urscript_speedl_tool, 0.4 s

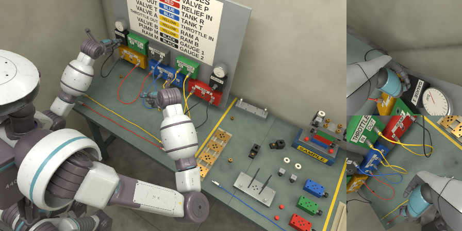R -119 1041 873, -81 35 48, 47 87 16, 16, tips 21 33 153, 23 83 155, 8 54 93. L -315 1043 1306, 71 14 69, 48 -82 -32, 0, tips 26 -55 150, 35 -71 155, 7 -65 149. Base. Camera 2067, 1 80 59, 100 -2 0

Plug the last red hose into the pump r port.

speedl(in_tool([0.000, 0.000, 0.000, 0.00, 0.00, 0.00]), a=5) # right
rq_move(221) # right
set_thumb([0.000, 0.000, 0.000]) # right
set_index([0.000, 0.000, 0.000]) # right
set_middle([0.000, 0.000, 0.000]) # right
speedl(in_tool([0.000, 0.004, -0.014, 0.00, 0.00, 0.01]), a=5) # left
rq_move(255) # left
set_thumb([0.000, 0.000, 0.000]) # left
set_index([0.000, 0.000, 0.000]) # left
set_middle([0.000, 0.000, 0.000]) # left
set_base([0.000, 0.000, 0.000])
